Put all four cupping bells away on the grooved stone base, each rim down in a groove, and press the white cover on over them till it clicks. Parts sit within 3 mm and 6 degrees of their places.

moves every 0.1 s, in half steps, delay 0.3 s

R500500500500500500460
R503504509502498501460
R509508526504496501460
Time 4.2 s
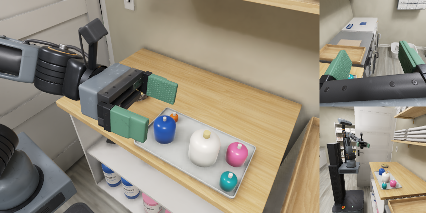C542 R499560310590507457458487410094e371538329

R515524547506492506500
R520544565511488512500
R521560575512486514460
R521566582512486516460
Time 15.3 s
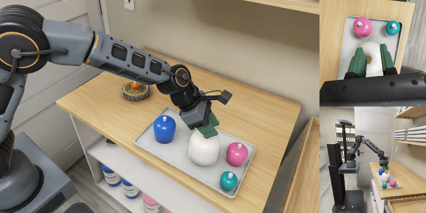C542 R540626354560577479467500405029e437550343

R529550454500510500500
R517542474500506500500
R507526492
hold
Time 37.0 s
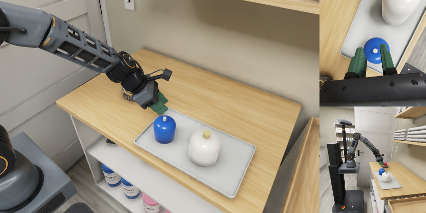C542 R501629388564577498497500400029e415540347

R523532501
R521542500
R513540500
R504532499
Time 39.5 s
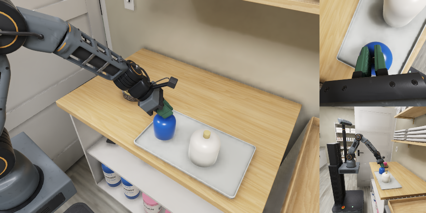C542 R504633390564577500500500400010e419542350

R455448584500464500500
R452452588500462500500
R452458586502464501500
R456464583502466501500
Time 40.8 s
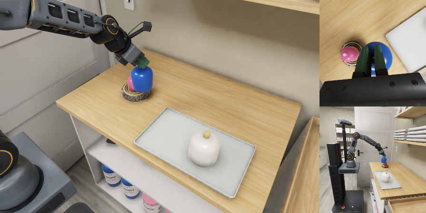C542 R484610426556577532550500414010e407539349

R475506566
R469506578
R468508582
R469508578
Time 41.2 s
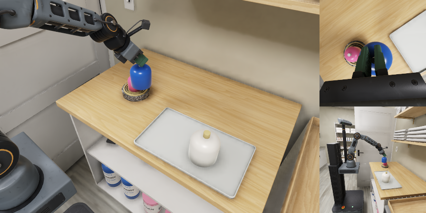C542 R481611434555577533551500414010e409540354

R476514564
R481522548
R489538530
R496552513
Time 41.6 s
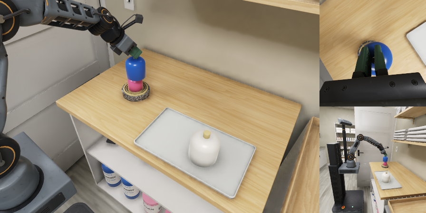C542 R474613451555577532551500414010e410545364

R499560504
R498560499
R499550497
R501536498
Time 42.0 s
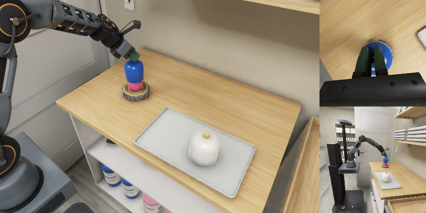C542 R473624455555577533551500414010e412549370

R501520498
hold
hold
hold
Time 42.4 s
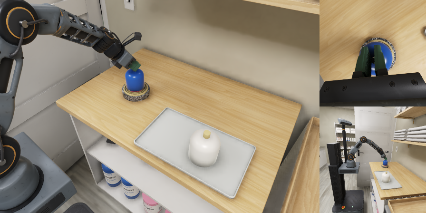C542 R473632455555577533551500414010e413551373

hold
R500504500
R500510500
R500514500
R500512500
R500508500
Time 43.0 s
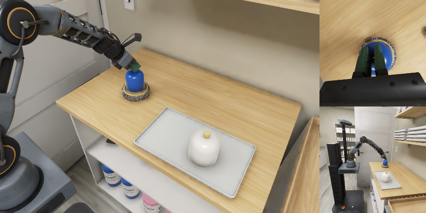C542 R473633455555577533551500414010e413551373

hold
hold
R500502500500502500520
hold
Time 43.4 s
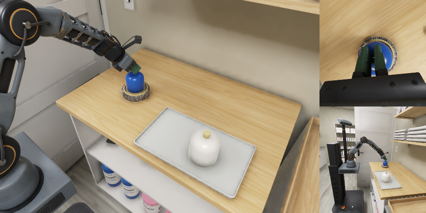C542 R473635455555577533551500414010e414552374

hold
hold
R500498500
hold
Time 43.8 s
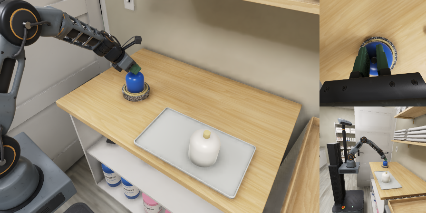C542 R473635455556577532550500414025e414552374

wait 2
R501482496500500500509
R508466488500502500500
R526464462500508500500
R544472438500512500500
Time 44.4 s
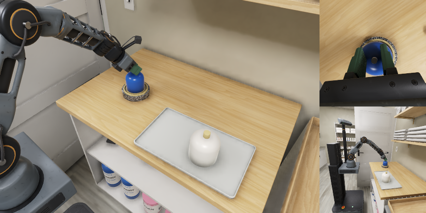C542 R473635455556577532550500414030e413551374

R555480423500516500500
R558486415500518500500
R558490413500520500500
R560492414500520500500
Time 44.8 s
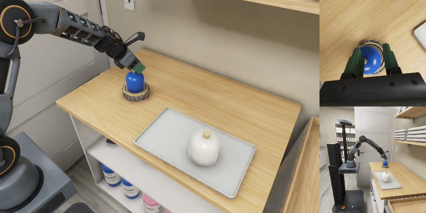C542 R480628445558576529544500410039e414547366

R561494412498520499500
R561494412498520499500
R558494413500520500500
R558492413500522500500
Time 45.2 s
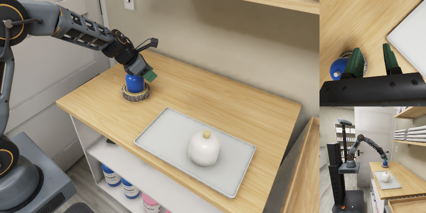C542 R493626426561576520531501405039e417544359

R558492413498522499500
R560494414498520499500
R560494414500520500500
R558494413500522500500
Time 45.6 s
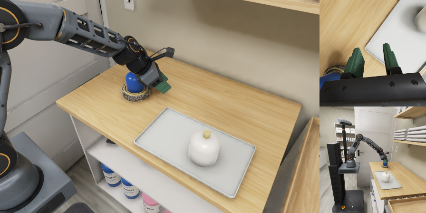C542 R506624407563577510515500401039e420543353

R558494413500522500500
R558496413500520500500
R558500415498518499500
R554504420498516499500
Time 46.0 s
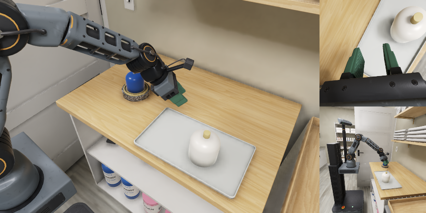C542 R519623388564577500500500400039e424544349

R542508438500514500500
R528510456500510500500
R515508479
hold
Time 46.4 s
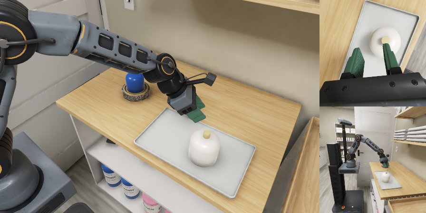C542 R531623370563577491487500401039e431546345

R500500500
hold
R501502498
R509516497
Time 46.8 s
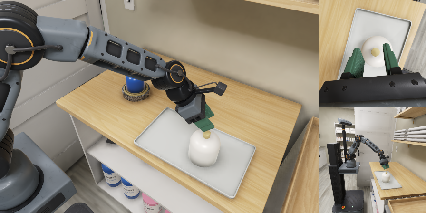C542 R534625366563577489484500401039e432547345

R518532495501502498500
R518540497
R511540497500500500500
R504532499
R502524501
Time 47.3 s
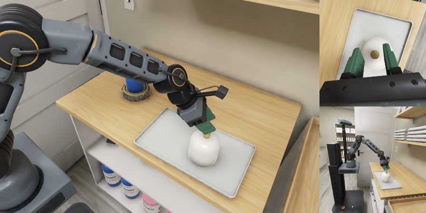C542 R537629365563577489483500401039e436550346

hold
R500502500
hold
hold
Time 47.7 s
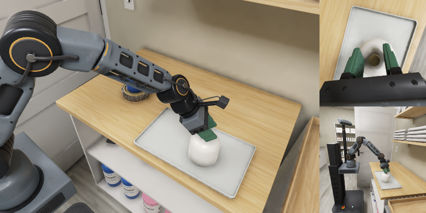C542 R538636365563577489483500401039e439552346

R500500500500500500461
hold
hold
hold
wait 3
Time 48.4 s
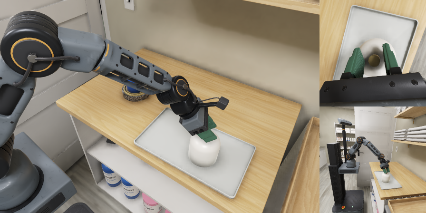C542 R538636365563577489483500401030e439552346

hold
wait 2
R500480500
R497460503
R481444519500494500500
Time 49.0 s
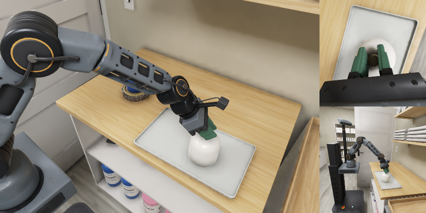C542 R538636365563577489483500401020e439552346

R465438539500488500500
R449442555500482500500
R440452565500478500500
R436460572500476500500
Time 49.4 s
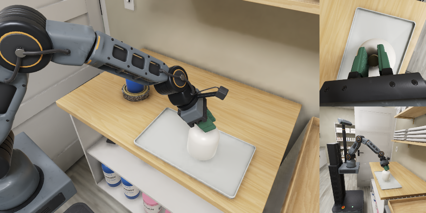C542 R534625369564577492487500401020e432547346

R433466573500476500500
R433470573500476500500
R433470575499474502500
R432470577499472502500
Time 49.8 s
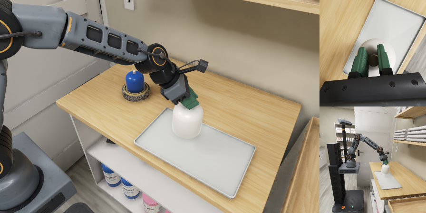C542 R520616384565576503505500400020e421542346

R432472577502472501500
R431474575502472501500
R431472575500472500500
R433474575500472500500
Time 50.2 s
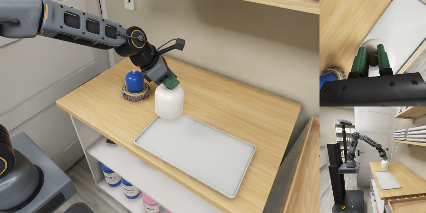C542 R505609401562577516525500403020e412539345

R436480572500474500500
R449486557500480500500
R462492541502484501500
R481498521
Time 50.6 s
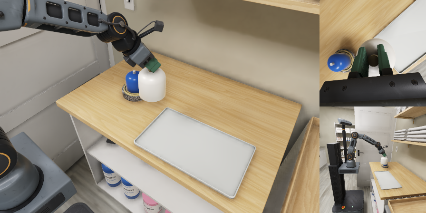C542 R490604417558576528544499410020e406537345

R494500506
hold
hold
R494500519
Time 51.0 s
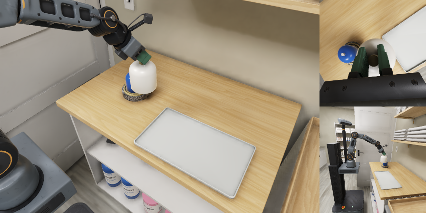C542 R485603422556576533550500414020e405537345

R485500541500498500500
R475502566
R471500579
R469502587
R467502586500500500500
